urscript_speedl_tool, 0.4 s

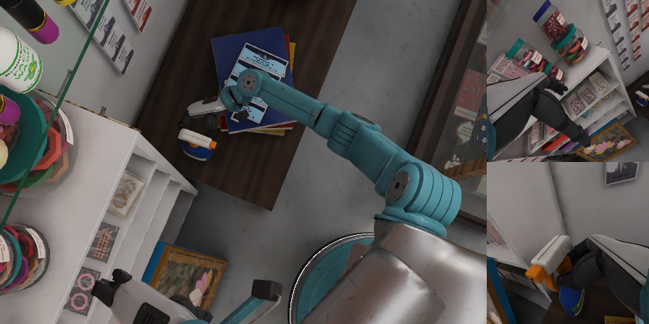R -121 1367 239, -25 61 -75, -94 1 33, 21, tips 14 28 124, 21 62 125, 4 66 125. L -99 674 -75, 0 100 0, 92 0 -38, 96, tips 15 12 123, 21 -106 124, 4 -106 125. Camera 1525, 0 99 13, 100 0 0

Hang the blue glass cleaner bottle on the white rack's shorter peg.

speedl(in_tool([0.136, 0.010, -0.114, -0.01, 0.01, 0.05]), a=5) # right
rq_move(242) # right
set_thumb([0.007, 0.027, -0.018]) # right
set_index([-0.001, -0.018, -0.010]) # right
set_middle([0.000, -0.011, -0.005]) # right
speedl(in_tool([0.000, 0.000, 0.000, 0.00, 0.00, 0.00]), a=5) # left
rq_move(0) # left
set_thumb([0.000, 0.000, 0.000]) # left
set_index([0.000, 0.000, 0.000]) # left
set_middle([0.000, 0.000, 0.000]) # left
